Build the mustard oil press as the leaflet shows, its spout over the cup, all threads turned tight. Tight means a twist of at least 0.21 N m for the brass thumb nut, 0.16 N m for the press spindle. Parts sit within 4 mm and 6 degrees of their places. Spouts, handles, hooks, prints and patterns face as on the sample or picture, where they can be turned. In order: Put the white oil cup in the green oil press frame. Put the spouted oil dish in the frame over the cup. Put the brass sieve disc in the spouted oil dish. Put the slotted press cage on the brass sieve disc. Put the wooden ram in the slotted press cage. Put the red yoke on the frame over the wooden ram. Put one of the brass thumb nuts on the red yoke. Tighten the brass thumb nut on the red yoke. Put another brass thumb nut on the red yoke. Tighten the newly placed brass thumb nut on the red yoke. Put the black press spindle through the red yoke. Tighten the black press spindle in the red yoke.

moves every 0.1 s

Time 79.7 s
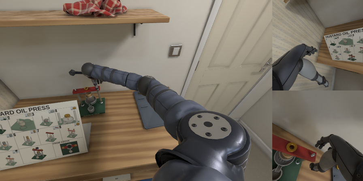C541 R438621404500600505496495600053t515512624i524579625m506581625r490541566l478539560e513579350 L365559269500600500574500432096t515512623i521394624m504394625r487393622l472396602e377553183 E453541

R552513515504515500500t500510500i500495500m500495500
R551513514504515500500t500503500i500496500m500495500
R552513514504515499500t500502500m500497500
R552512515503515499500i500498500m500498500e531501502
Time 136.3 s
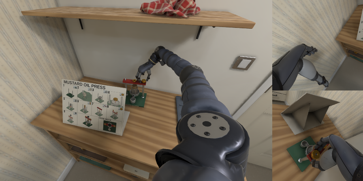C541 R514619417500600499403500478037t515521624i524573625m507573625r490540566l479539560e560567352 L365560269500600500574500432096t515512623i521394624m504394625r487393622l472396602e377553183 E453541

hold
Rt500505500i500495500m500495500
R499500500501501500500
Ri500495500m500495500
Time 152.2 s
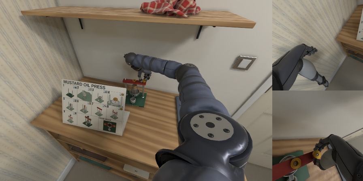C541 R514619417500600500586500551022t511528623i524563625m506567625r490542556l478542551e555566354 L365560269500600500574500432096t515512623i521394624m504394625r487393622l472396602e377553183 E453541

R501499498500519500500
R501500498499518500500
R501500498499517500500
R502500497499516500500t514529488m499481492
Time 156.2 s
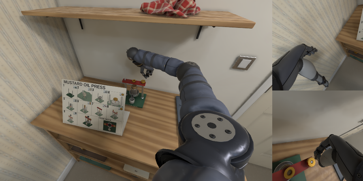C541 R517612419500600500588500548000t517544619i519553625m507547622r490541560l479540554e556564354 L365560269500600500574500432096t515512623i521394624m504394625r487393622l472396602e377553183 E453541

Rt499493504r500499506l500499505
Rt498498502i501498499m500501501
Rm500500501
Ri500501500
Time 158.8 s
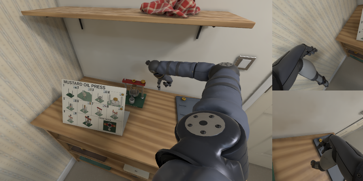C541 R548625406500600501589500545027t515518624i515577625m506544574r490540566l479539559e585558341 L365560269500600500574500432096t515512623i521394624m504394625r487393622l472396602e377553183 E453541

R547524498499502500500t501503500i501495500
R547524502500502500500t501514497i502485497m500500498r500501498l500500498
R546524505500502500500t500503500i500496500m501500500r500501500l501500500
R546523508500502500500t499497501i499504501m500500501r500500501l500500501
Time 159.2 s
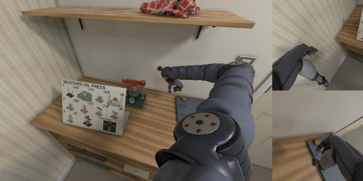C541 R570637406499600500591501542013t516527623i516565624m506543573r490541565l479539558e590554336 L365560269500600500574500432096t515512623i521394624m504394625r487393622l472396602e377553183 E453541

R546523510500502500500
R545523510
R542522510501501499500
R537521509501502499500
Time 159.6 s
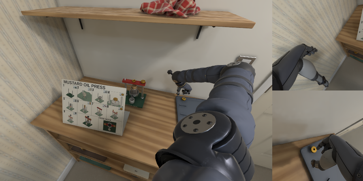C541 R589647410500600500592500540023t515520625i515573626m506544574r490540566l478539560e590555336 L365560269500600500574500432096t515512623i521394624m504394625r487393622l472396602e377553183 E453541

R526517506
R515513504
R507507502
hold
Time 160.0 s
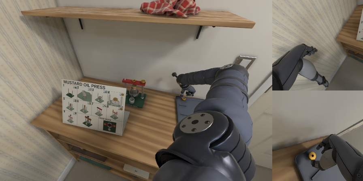C541 R597653412500600500592500539023t515520625i515573626m506544574r490540566l478539560e588558338 L365560269500600500574500432096t515512623i521394624m504394625r487393622l472396602e377553183 E453541

hold
R500499499
hold
R500502500
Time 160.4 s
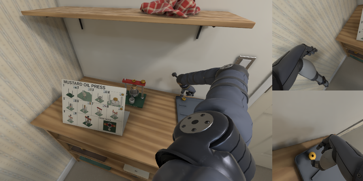C541 R597653412500600501592500539023t514520625i515573626m506544574r490540566l478539560e588558338 L365560269500600500574500432096t515512623i521394624m504394625r487393622l472396602e377553183 E453541

R500507500
R500510499
R501512499
R501511499
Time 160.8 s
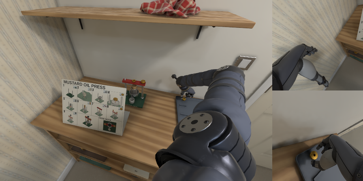C541 R597657412500600500592500539023t514520625i515573626m506544574r490540566l478539560e587560339 L365560269500600500574500432096t515512623i521394624m504394625r487393622l472396602e377553183 E453541

R500510499
R501507499
R500506500
R500503500
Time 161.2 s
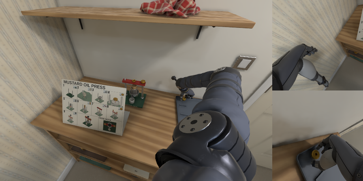C541 R597660412500600500592500539023t514520625i515573626m506544574r490540566l478539560e586562340 L365560269500600500574500432096t515512623i521394624m504394625r487393622l472396602e377553183 E453541

hold
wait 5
R500499499
hold
hold
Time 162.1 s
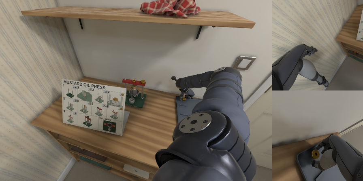C541 R597660412500600500592500539023t514520625i515573626m506544574r490540566l478539560e586562339 L365560269500600500574500432096t515512623i521394624m504394625r487393622l472396602e377553183 E453541

hold
Rt500507500i500493500
hold
Rt500506500i500493500
Rt500502499i500497499
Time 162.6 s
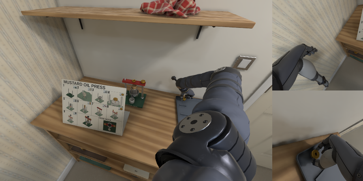C541 R597660412500600500592500539016t515525625i515569626m506543574r490540566l478539560e586562339 L365560269500600500574500432096t515512623i521394624m504394625r487393622l472396602e377553183 E453541

Rt501506498i501493498m500500499r500500499l501500499
Rt501510497i501489497m500500497r500500497l501500497
R500500500t501513497i501487497
Rm500500497r500500497l501500497
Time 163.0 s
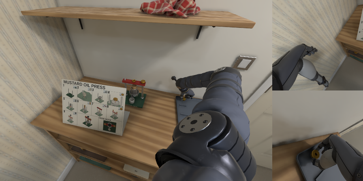C541 R597660412500600500592500539015t515526624i515567625m506544572r490540564l479539557e586562339 L365560269500600500574500432096t515512623i521394624m504394625r487393622l472396602e377553183 E453541

R499493500i502488497m500500497r500500497l501500497
R499483500500499500500m500500497r500500497
R492471501500494500500m500500497r500500497l500500498
R480462502500485500500m500500497r500500497l500500498
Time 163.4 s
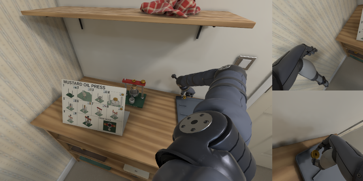C541 R596654412500600500591500542015t515526624i515567626m506544568r490540560l479539554e589558337 L365560269500600500574500432096t515512623i521394624m504394625r487393622l472396602e377553183 E453541

R467460503500478500500
R460464504500473500500m500500497r500501498l500501498e515484487
R455469505499470500500e511491489
R453473506499469500500
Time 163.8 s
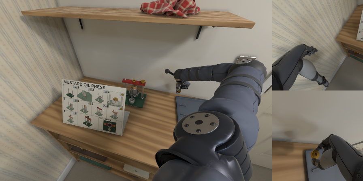C541 R580639414500600500569500572015t515526624i515567626m506544565r491541558l479540552e595551332 L365560269500600500574500432096t515512623i521394624m504394625r487393622l472396602e377553183 E453541

R452476506500469500500m500501498r499501499l500501499
R452477506500469501500
R451477505500469501500
R451477505500469501500r500501499l500501499
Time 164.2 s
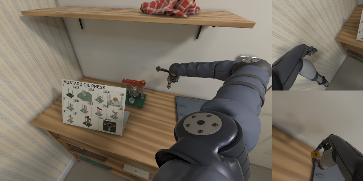C541 R559628416500600500530500595015t515526624i515567626m506545563r490541557l478541551e595549331 L365560269500600500574500432096t515512623i521394624m504394625r487393622l472396602e377553183 E453541

R450477505500470500500
R451477506500470500500
R451477506500469501500
R451477506500469501500
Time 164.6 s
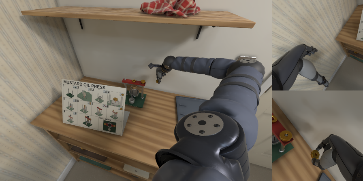C541 R538619418500600500485500599015t515526624i515567626m506545563r490542556l478542550e593551334 L365560269500600500574500432096t515512623i521394624m504394625r487393622l472396602e377553183 E453541

R451477506500469500500
R451477506500469500500
R451478505500469500500
R451478505501469500500
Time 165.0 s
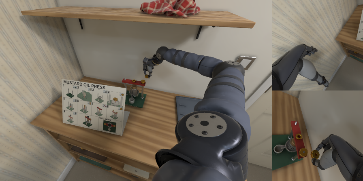C541 R517609421500600499444501583015t515526624i515567626m506545563r490542556l478542550e584557341 L365560269500600500574500432096t515512623i521394624m504394625r487393622l472396602e377553183 E453541

R450478506501469500500
R450479506500469500500e456508524
R449484505500469500500e449505524
R448489506501469500500e441505522
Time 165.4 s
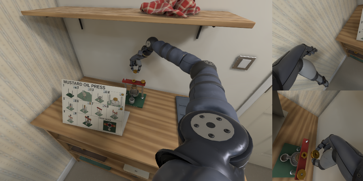C541 R496601423500600500413500550015t515526624i515567626m506545563r490542556l478542550e566561351 L365560269500600500574500432096t515512623i521394624m504394625r487393622l472396602e377553183 E453541

R453501505501473500500
R463515503500479500500
R477523502500487500500
R490522501501494500500
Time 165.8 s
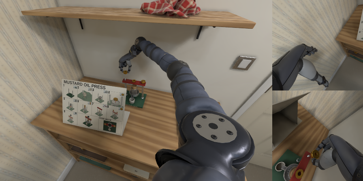C541 R480605424500600499402500520015t515526624i515567626m506545563r490542556l478542550e545564356 L365560269500600500574500432096t515512623i521394624m504394625r487393622l472396602e378553183 E453541

R499514501
R501506500
hold
R500500499500500500500
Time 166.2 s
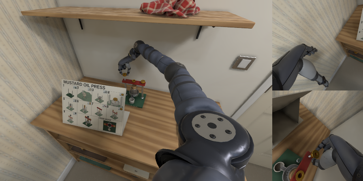C541 R479609425500600500402500518015t515526624i515567626m506545563r490542556l478542550e543566356 L365560269500600500574500432096t515512623i521394624m504394625r487393622l472396602e377553183 E453541

hold
R500502500
R500507501
R500511501
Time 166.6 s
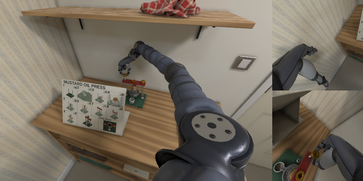C541 R479611425500600500402500518015t515526624i515567626m506545563r490542556l478542550e543566356 L365560269500600500574500432096t515512623i521394624m504394625r487393622l472396602e377553183 E453541

R500512500
R500511500
R500510499
R500508499
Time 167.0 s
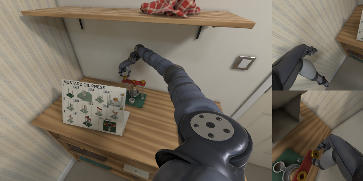C541 R479616425500600500402500518015t515526624i515567626m506545563r490542556l478542550e543568355 L365560269500600500574500432096t515512623i521394624m504394625r487393622l472396602e377553183 E453541

R500505500
R500503500
hold
Rt500512497r500501499
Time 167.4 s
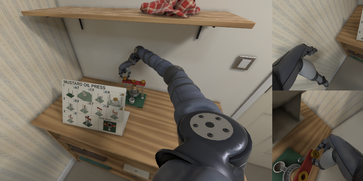C541 R479617425500600500402500518015t515526624i515567625m506545563r490543556l478542550e543569355 L365560269500600500574500432096t515512623i521394624m504394625r487393622l472396602e377553183 E453541

hold
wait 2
R500500500500508500500t500515497i502486496r500500501l500500501
R500500501500517500500t501523493i504478492
R501500500500527500500t502526491i504475491
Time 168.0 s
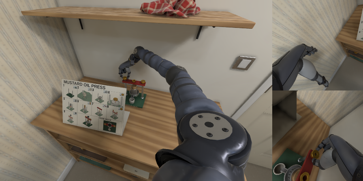C541 R479617425500600500405500530015t513526624i516566625m506545563r490543556l478542551e546569355 L365560269500600500574500432096t515512623i521394624m504394625r487393622l472396602e377553183 E453541

R501500500500535500500t503527491
R500500500500540500500t505526492r500500499e521491497
R500500500500541500500
R499501500500542500500e499508499
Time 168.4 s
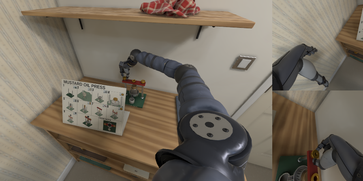C541 R479617425501600500428500570014t512527624i515566625m506545563r490543556l478542551e555566354 L365560269500600500574500432096t515512623i521394624m504394625r487393622l472396602e377553183 E453541

R499501500499545500500
R499501500500548501500t506524492i504478492
R499501500500549500500t506523493
R499500500500549500500t507523493i503479493
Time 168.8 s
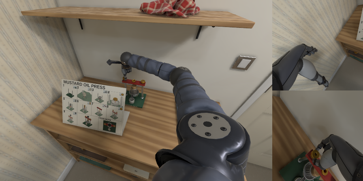C541 R479617425500600500494500600014t512526624i517565625m506545563r490543556l478542551e548571355 L365559269500600500574500432096t515512623i521394624m504394625r487393622l472396602e377553183 E453541

R498501500500549500500t507526492i502477492
R498501501500549499500t508527491i502476491
R498501501499549499500t508526492i503477492e442494499
R498501501499544500500t508525492i503478492
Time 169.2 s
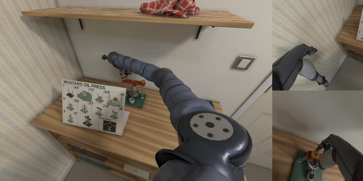C540 R479617425500600500553500585014t512526624i515565625m506545563r490543556l478542551e528571355 L365559269500600500574500432096t515512623i521394624m504394625r487393622l472396602e377553184 E453541

R498500500500526500500t508524493i503480493
Rt509523493
R499501501499501500500t509521494i503481494
Ri503482494
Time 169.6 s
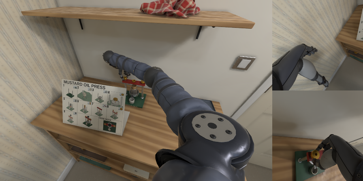C541 R479617425500600501577500564014t513526624i515565625m506545563r490543556l478542551e520570354 L365560269500600500574500432096t515512623i521394624m504394625r487393622l472396602e377553183 E453541

Rt508521494
Rt505514497i502488497
R498500502t500503499i500497499
Rt499499500i500501500
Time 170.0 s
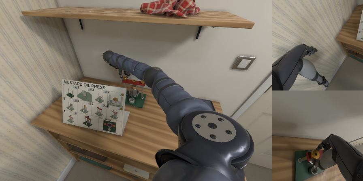C540 R479617425500600501577500564016t513525624i515566625m506545563r490543556l478542551e520570354 L365560269500600500574500432096t515512623i521394624m504394625r487393622l472396602e377553184 E453541

R498499501t500498500i500502500
R499497500t501497500i500503500
R500493500t501495500i500504500m500500501r500500501l500500501
R500490499t502497500i500504500m500499505r500500503l501498503
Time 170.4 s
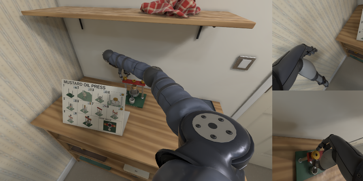C541 R479617425500600500577500564020t513522624i515570625m506545563r490543556l478542551e520569354 L365560269500600500574500432096t515512623i521394624m504394625r487393622l472396602e377553183 E453541

R501489499m500498507r500499503l501497504
R501491499m500499507r500498506l500499504
Rt501501500m500500506r500499504l500500503
Rm500500502r500500504l500500503
